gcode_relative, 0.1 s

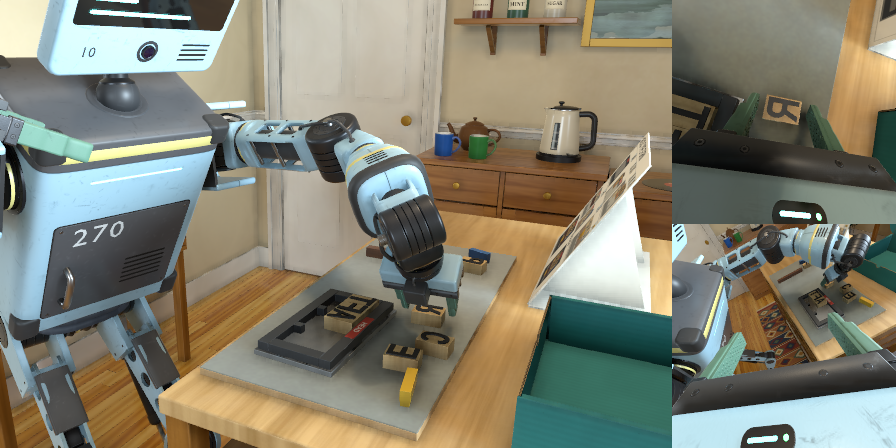R 415 -236 330, -1 91 -41, 100 -3 -9, 110. L 625 219 45, -20 60 -78, 95 32 1, 64. Base. Camera 1055 -506 426, -62 72 -29, 76 66 1

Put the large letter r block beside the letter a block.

T2 G91 G1 X0.3 Y-0.1 Z-0.3
